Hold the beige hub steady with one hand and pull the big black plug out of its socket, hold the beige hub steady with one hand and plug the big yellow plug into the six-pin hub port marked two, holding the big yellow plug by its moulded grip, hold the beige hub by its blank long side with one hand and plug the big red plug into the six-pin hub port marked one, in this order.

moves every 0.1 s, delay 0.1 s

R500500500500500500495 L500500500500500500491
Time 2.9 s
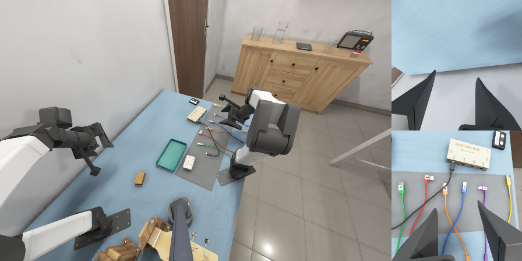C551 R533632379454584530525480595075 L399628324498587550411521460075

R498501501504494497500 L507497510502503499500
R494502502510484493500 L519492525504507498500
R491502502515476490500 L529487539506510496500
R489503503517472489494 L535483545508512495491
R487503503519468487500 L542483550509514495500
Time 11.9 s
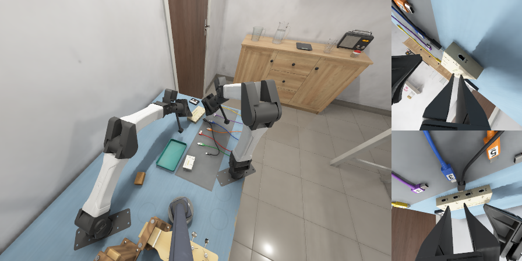C551 R520647402449579534439494421026 L493648401561556556421548538019

R534500544498479502500 L488485508510498508507
R534499546498481502500 L487487506509498508500
R531500547499484502500 L487488506508498506500
R526505544502489501500 L493490502
R521512538503494501500 L498491500503500501500
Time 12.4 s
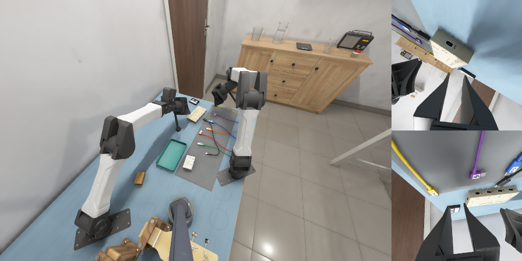C551 R534645424440578516465493407026 L488646404553555564415535541026

R513520524
R506524513500500501500
R502519505
L499489501502500500500
R501507500
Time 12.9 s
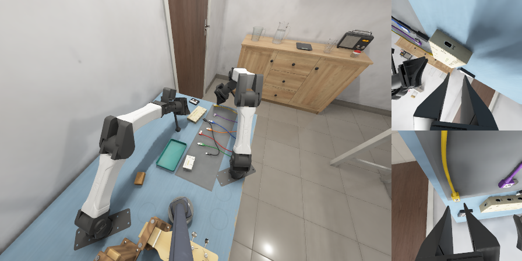C551 R538651433440578517468496406026 L488647404553555564415535541026

hold
R499508499
R494512501499501500500
R490515502
R491517501
R492516500
R494516499498499499500
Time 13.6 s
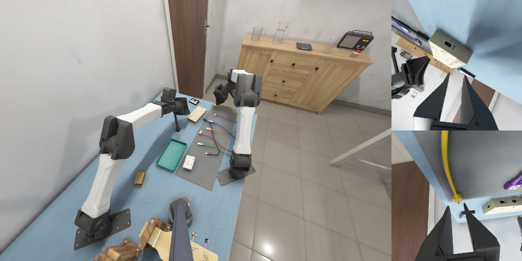C551 R536653434440578518467496406026 L488647404553555564416535541026

R496517498
R498516497
R499512496
R499510497497500499500
hold
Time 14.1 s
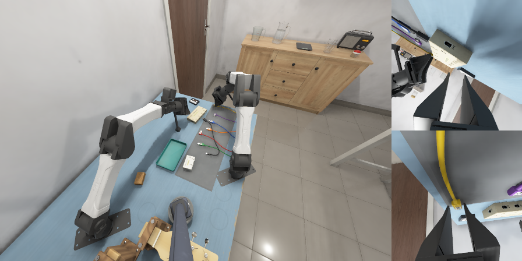C551 R535657434440578518467496406026 L488647404553555564416535541026

R499507498498500500474
hold
hold
hold
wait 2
R500479495 L504500497500501500500
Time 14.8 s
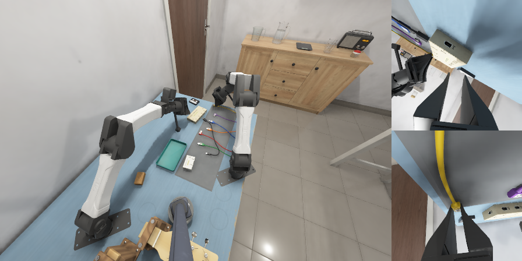C551 R535657434440578517467495406014 L488647404553555564416535541026

R500455493498501500500 L508510494499503500500
R498442498502503499500 L506512495
R496442504508506499500 L506513496
R490455495510510499500 L505517496498501501500
R481471478509514500500 L504520496498500501500
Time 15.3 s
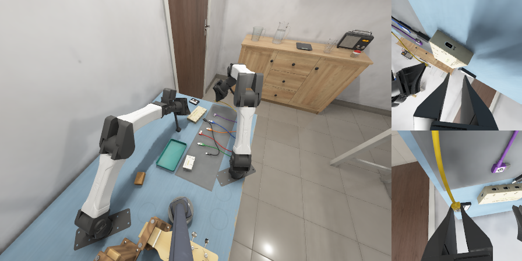C551 R535642432441578520462496407014 L489647404555555563416535542026

R476488457503515501500 L503524496
R477498446499516501500 L502527495497500501491
R478500443497516501500 L501532485492500503500
R477500439497517501500 L499536476488501506500
R476498439499516501500 L497540473486501507500
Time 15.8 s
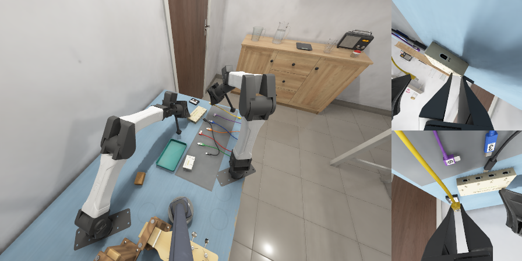C551 R524638412447577536441498419014 L490652402554556562416535541017

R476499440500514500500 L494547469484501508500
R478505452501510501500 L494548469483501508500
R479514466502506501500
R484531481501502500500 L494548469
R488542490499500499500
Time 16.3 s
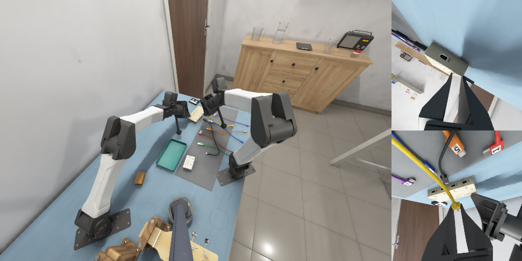C551 R513641391452575545429498429014 L489652402554557562416535541017

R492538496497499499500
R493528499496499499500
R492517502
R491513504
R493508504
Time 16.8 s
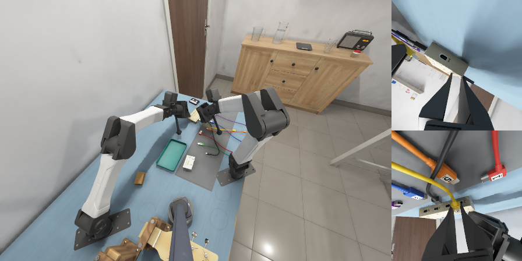C551 R509654390452577542430496428014 L489652402554557562416535541017

hold
hold
hold
hold
R498497504500500499500
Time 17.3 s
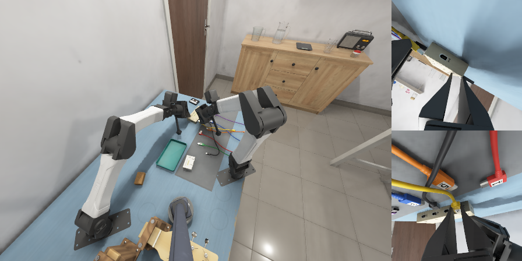C551 R508656389453578541430495428014 L489652402554557562416535541017

R507498497493500491500
R515500489486500484500
R509499496490500488500
R497497508498500496500
R491498513503499501500
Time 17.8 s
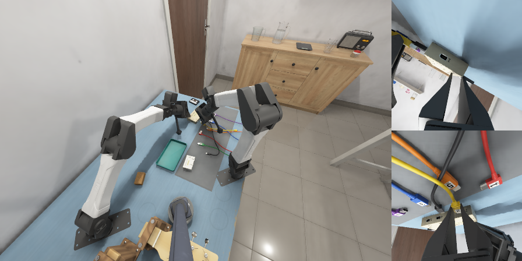C551 R512655388464588531430496429014 L489652402554557562416535541017

R491499510
R494500507
R495499506501500500500
hold
hold
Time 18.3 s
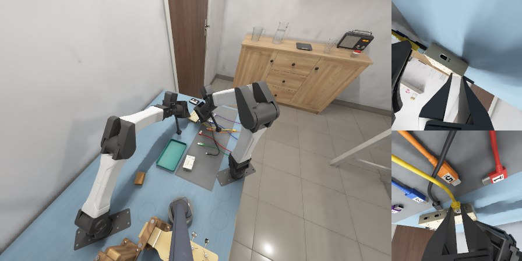C551 R510655390463587532430497428014 L489652402554557562416535541017

hold
R495500505 L492552467482501509500
R493501506 L491556465481501510500
R492502507 L490559463480501510500
R492501507501500501500 L488562462479500511500
R490498510502499502500 L489563461478501511500
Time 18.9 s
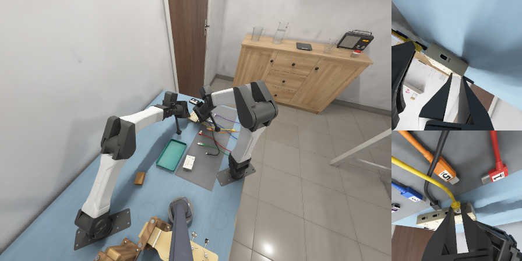C551 R508656390463587532430497428014 L489653402554557562416535541017

R487495513504499503500 L490563460
R486495514505499504500 L491563460478502510500
R485495515 L492563459
R484496516506498505500 L494563458
R483495515 L495563458478502510500
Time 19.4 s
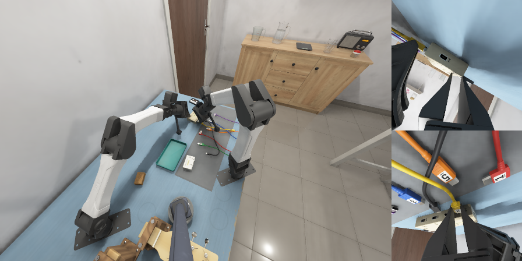C551 R508657391463588531431496428014 L490653402554557562416535541018

R480493508505496507500 L496563457478503509500
R476492501504494509500 L497563456
R476492501503491509500 L497563456
R477491504504488510500
R480491509505486509500
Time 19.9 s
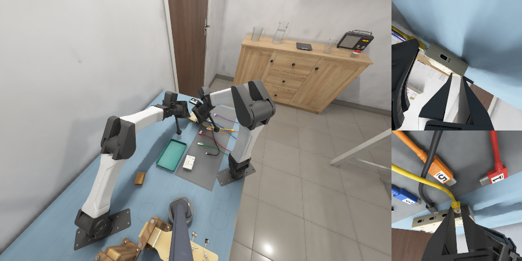C551 R507657390461587530433496426014 L490653402554557562416535541018

R481490514506485509500
R483489518507487508500
R483488522507489508500
R483488522
R483488521508495508500
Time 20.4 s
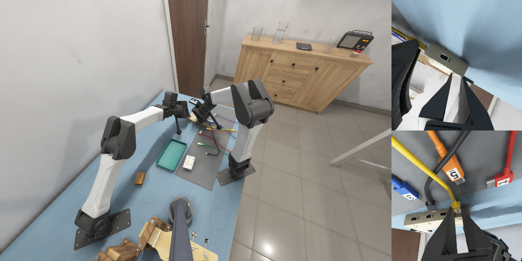C551 R507657391456587523445495417014 L490653402554557562416535541018

hold
hold
R471482528513498510500 L501558456478504508500
R458473538518499514500 L505561447475506508500
R438451553528494522500 L507597405457511512500
R421430566537487530500 L508632362440516517500
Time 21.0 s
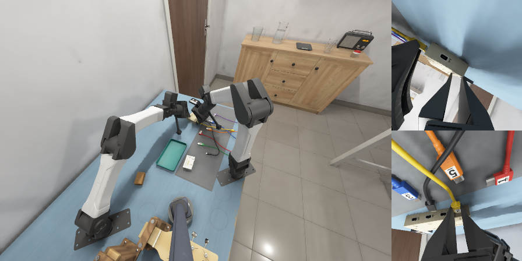C551 R506657391457587524443495418014 L490653401553558562415535541018

R419422569541485533500 L509637353436517517500
R424423565539487532500 L510629362441516516500
R448450547526491522500 L510594409461511510500
R472478526513496510500 L506557455480505506500
R487490512505498504500 L500553466484503506500
